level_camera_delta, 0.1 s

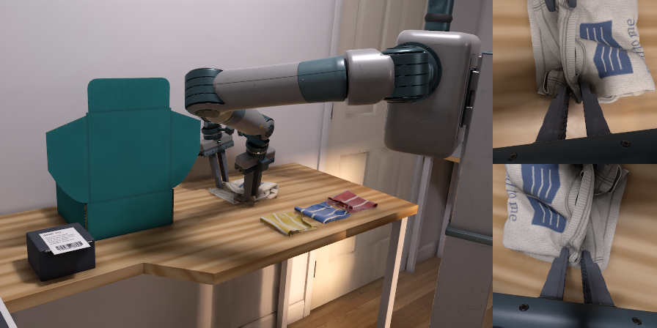R -53 519 1562, 23 97 2, -73 18 -66, 20. L 44 519 1456, -4 95 31, 73 -18 66, 20. Base. Camera 547, 2 27 96, 100 -6 0

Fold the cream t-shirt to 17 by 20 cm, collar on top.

R492501493497500504500 L492501493497500504500 B500500500
